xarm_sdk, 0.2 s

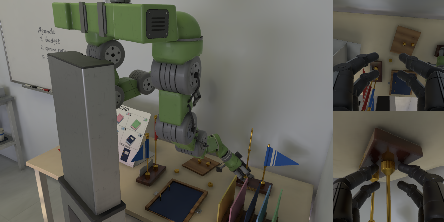R 612 -163 49, 55 -46 -70, 64 77 0, 33, tips 19 -24 147, 18 25 147, -18 25 146, -18 -25 146. L 546 195 334, 0 0 -100, 35 -94 0, 34, tips 18 25 147, 18 -25 146, -18 -25 146, -18 25 146. Base. Camera -428 -737 815, 62 70 -36, 75 -66 2
right.set_servo_cartesian([611.6, -162.7, 49.3, 179.9, 45.7, 140.3])
right.set_gripper_position(222)
right.move_thumb(18.7, -24.3, 146.6)
right.move_index(18.4, 24.6, 146.9)
right.move_middle(-18.4, 24.6, 146.4)
right.move_ring(-18.4, -24.6, 146.4)
left.set_servo_cartesian([546.3, 194.9, 333.8, 179.9, 0.1, 20.7])
left.set_gripper_position(232)
left.move_thumb(18.4, 25.3, 146.7)
left.move_index(18.4, -25.1, 146.5)
left.move_middle(-18.4, -25.1, 146.5)
left.move_ring(-18.4, 24.8, 146.5)
base.move(0.0, 0.0, 0.0)

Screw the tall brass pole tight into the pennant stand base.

right.set_servo_cartesian([612.9, -161.6, 49.0, 180.0, 46.3, 152.9])
right.set_gripper_position(223)
right.move_thumb(18.7, -25.1, 146.5)
right.move_index(18.4, 25.2, 146.6)
right.move_middle(-18.4, 23.8, 146.4)
left.set_servo_cartesian([546.9, 194.9, 333.6, 179.9, 0.0, 20.7])
left.set_gripper_position(233)
left.move_index(18.4, -25.4, 147.0)
left.move_middle(-18.4, -25.4, 147.0)
left.move_ring(-18.4, 25.4, 147.0)
base.move(0.1, -0.1, 0.0)
